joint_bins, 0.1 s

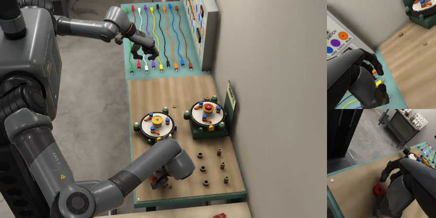R joints 31 66 -50 108 103 -70 -82, 427 -203 6, 0 0 -100, -44 90 0, 18, tips 17 23 107, 26 70 109, 6 44 75, -13 40 66. L joints -21 49 -4 142 24 -73 36, 425 300 117, 0 0 -100, -100 -1 0, 9, tips 17 -28 108, 25 -64 109, 6 -44 75, -13 -40 66. Torso joints 725. Base. Camera 367 -922 1148, 7 67 -74, 99 -10 1

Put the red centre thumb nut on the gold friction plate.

128 128 128 128 128 128 128 41 128 131 128 128 126 128 128 128 128 128 128 128 128 128 128 128 128 128 128 23 128 128 128 128 128 128 128 128 128 128 128 128 128 128 128 128
